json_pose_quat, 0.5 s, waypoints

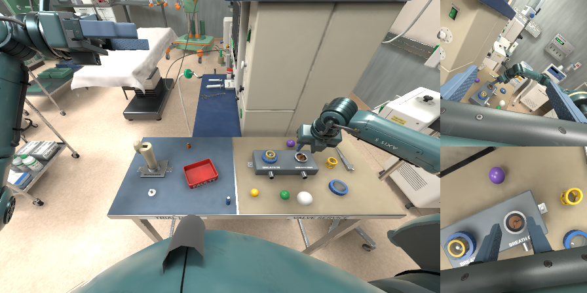R 470 -375 100, 31 -13 -94, -33 -94 2, 41. L 501 90 448, 6 -100 -7, -92 -8 39, 110. Base. Head -9 46. Camera 109 -12 537, 69 -10 -72, -15 -99 0
{"right": {"position": [0.470, -0.375, 0.100], "rotation": [0.037, 0.972, -0.166, 0.164], "gripper": 0.041}, "left": {"position": [0.501, 0.090, 0.448], "rotation": [0.557, 0.623, -0.383, 0.393], "gripper": 0.110}, "base": [0.000, 0.000, 0.000], "head": [-0.149, 0.803]}

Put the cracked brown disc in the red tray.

{"right": {"position": [0.470, -0.375, 0.070], "rotation": [0.037, 0.972, -0.166, 0.163], "gripper": 0.018}}
